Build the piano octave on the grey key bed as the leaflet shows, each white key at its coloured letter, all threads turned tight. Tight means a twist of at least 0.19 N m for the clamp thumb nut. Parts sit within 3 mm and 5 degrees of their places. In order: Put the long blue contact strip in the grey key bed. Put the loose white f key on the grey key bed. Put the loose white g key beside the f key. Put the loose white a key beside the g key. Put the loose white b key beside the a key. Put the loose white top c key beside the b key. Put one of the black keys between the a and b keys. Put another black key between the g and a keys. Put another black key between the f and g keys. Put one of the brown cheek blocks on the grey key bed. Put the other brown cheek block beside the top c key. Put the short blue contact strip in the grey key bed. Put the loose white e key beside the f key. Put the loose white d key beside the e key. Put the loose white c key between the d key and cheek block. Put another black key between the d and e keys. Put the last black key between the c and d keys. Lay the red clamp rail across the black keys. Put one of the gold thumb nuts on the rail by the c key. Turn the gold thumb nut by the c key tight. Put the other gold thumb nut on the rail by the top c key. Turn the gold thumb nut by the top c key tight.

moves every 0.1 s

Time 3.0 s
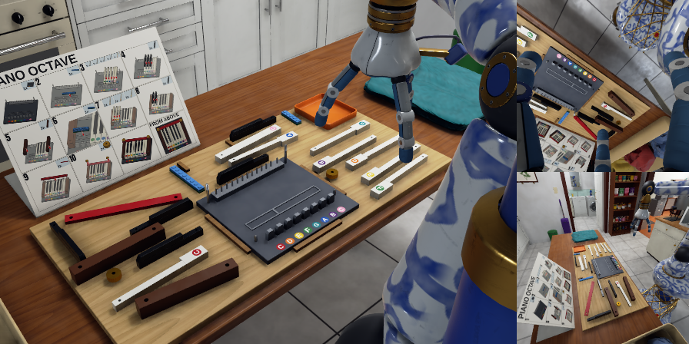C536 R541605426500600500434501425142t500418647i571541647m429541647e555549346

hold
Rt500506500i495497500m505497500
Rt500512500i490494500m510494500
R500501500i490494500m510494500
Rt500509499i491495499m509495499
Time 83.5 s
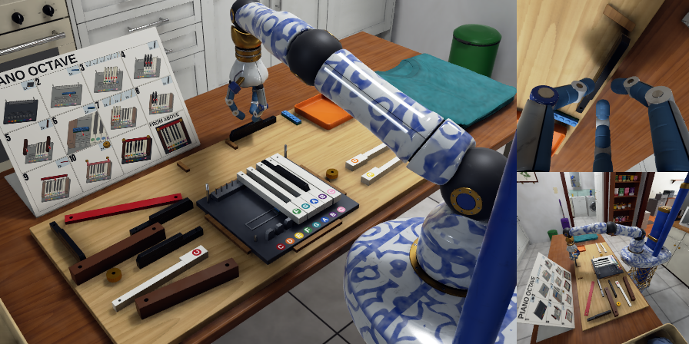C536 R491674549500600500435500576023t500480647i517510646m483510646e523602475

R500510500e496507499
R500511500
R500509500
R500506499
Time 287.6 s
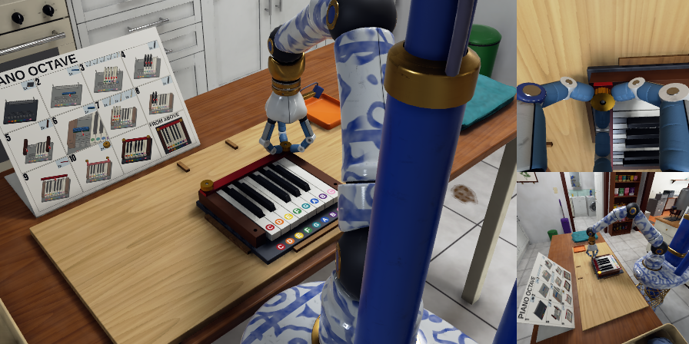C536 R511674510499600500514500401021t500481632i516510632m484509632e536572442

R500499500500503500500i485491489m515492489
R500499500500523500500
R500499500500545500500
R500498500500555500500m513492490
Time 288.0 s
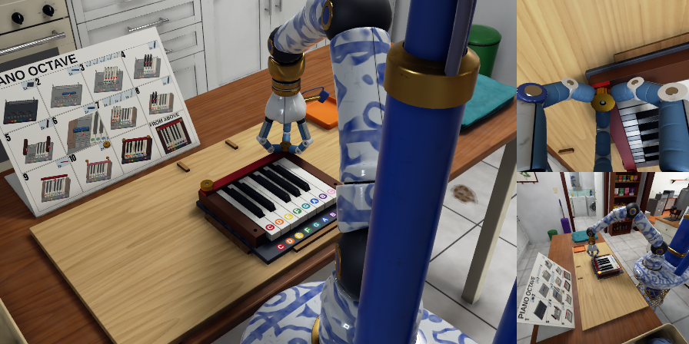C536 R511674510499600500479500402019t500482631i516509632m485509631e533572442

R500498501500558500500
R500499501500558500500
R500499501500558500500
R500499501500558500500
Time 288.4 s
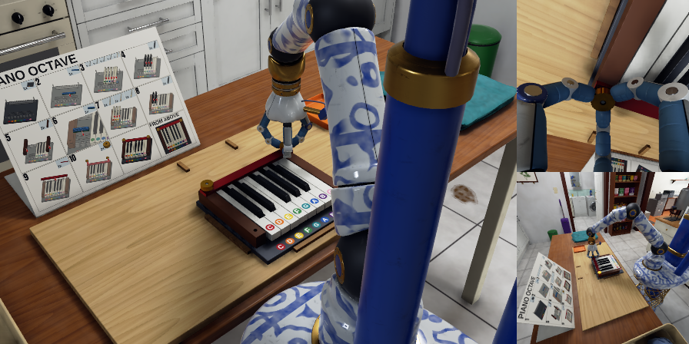C536 R511674510499600500417499445019t500482631i516509632m486509631e527571441

R500499501500558500500
R501499500499557500500
R501499500499557500500
R501499501500558500500
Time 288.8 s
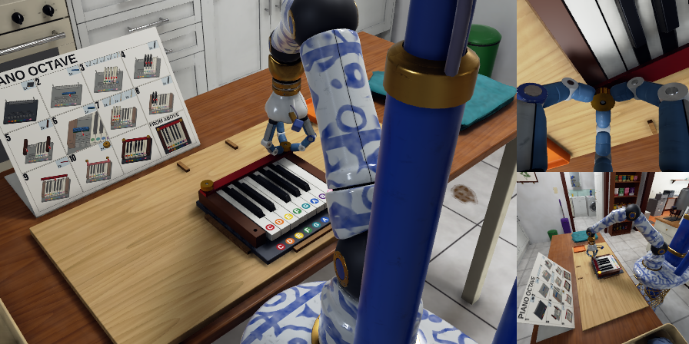C536 R511674510500600499408500540019t500482631i516509632m486509631e521572440

R500499500500558500500e483502496
R500499500500557500500
R501499500500557500500i484494490
R501499500500557500500
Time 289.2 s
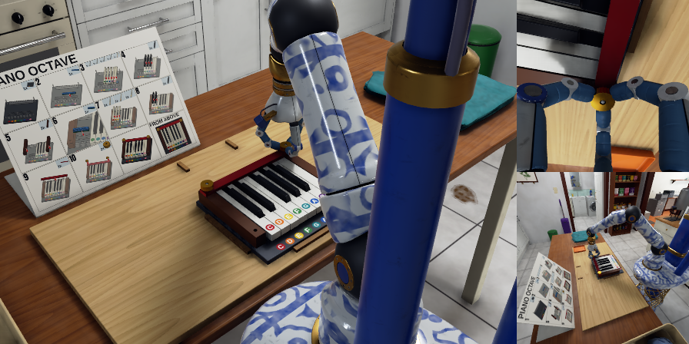C536 R511674510499600500473500596019t500482631i516508632m486509631e514573438

R501499500499558500500
R500499500500558500500
R500499500500558500500
R500499500500558500500i483496489m511489491
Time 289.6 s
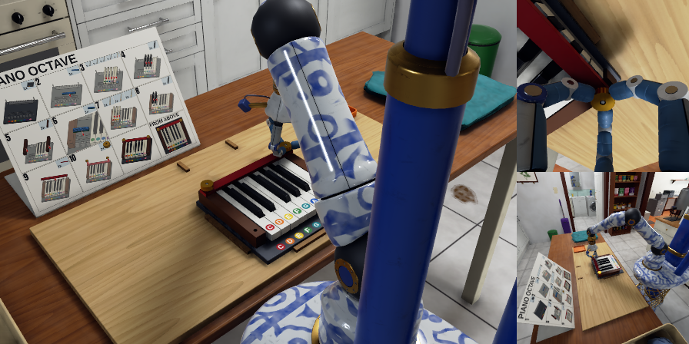C536 R511674510499600500547500588019t500482631i517507632m487511631e508575437

R500499500500556500500e483508497
R501499500500544500500i482499490m509486491
R501499499499528500500i482503491m508483491
R500500500500492500500i482504491m507481490
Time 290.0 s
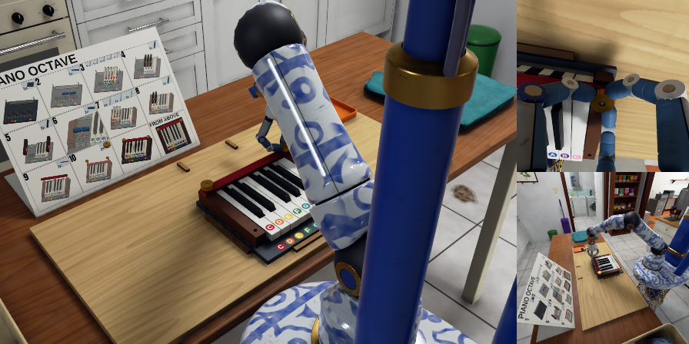C536 R511674510499600500595501531019t500482631i516503631m489515631e503577437

hold
Rm507481490
Rt500511493i487497492
hold
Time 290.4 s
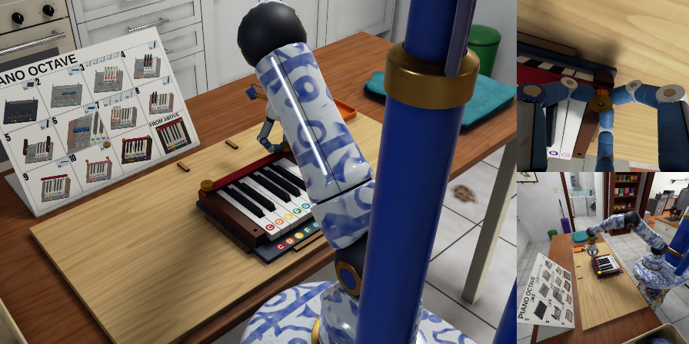C536 R511674511499600500589501546019t500481632i512509631m487512631e504577437

R500500498500502500500t500512492i486495491m509481488
R500500498500508500500t500513492i485495490m510480487
R500500499500514500500
R500500499500516500500i485496490
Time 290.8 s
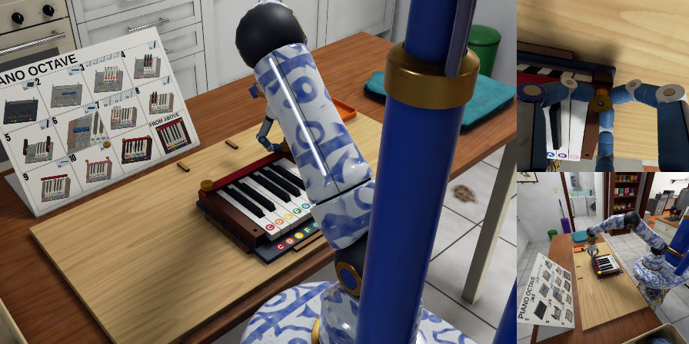C536 R511674511499600500593501537019t500481632i513509631m488512631e503577437

R499500498500514500500
R500500500500494500500i485497491m509479487
hold
hold
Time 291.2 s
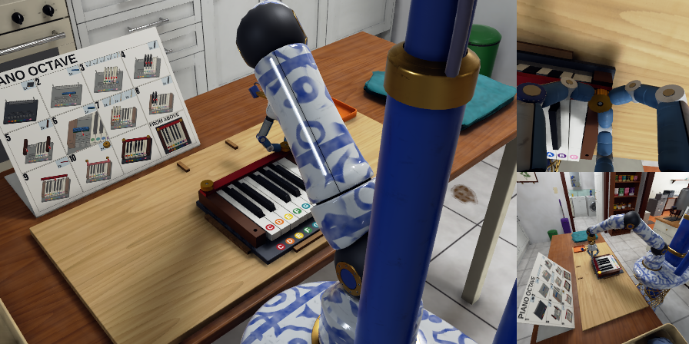C536 R512674511499600500593501537018t500481632i512509631m487511631e504577437

hold
Rt500513491i487496492m509479487
Rt500507496i493498496m506489494
Rt500501500i499500500m501500500
Rt500499500i501501500m500501500
Rt500499500i501501500m499500500
Rt500498500i501501500m498499500
Rt500497500i501501500m497500500
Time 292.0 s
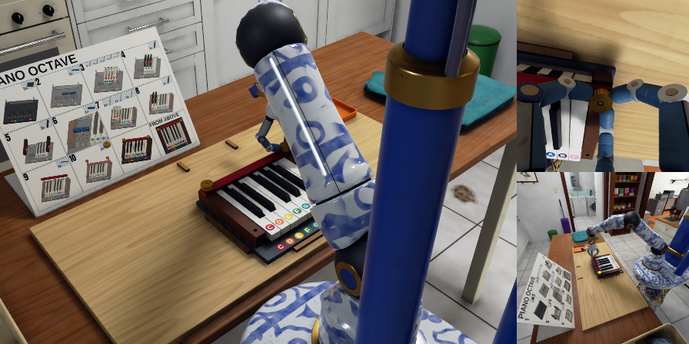C536 R511674511499600500593501536023t500479632i514510632m486514632e504577437

Rt500495500i506503500m494500500
Rt500496500i507503500m493500500
Rt500499501i506502501m495499501
hold
